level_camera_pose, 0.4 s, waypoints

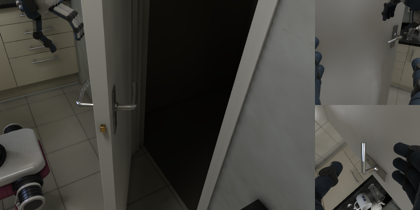R -242 379 724, 50 85 -14, 87 -49 9, 73, tips 0 -46 145, 23 44 147, 0 45 147, -23 45 147. L -387 365 976, 80 7 -60, -60 9 -79, 126, tips 0 76 145, 23 -74 147, 0 -74 147, -23 -74 147. Camera 1517, 4 64 77, 100 -6 0
R439595431550585486587451509073t500500500i500500500m500500500r500500500 L403591494580507440440509421126t500500500i500500500m500500500r500500500

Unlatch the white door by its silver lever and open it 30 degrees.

done
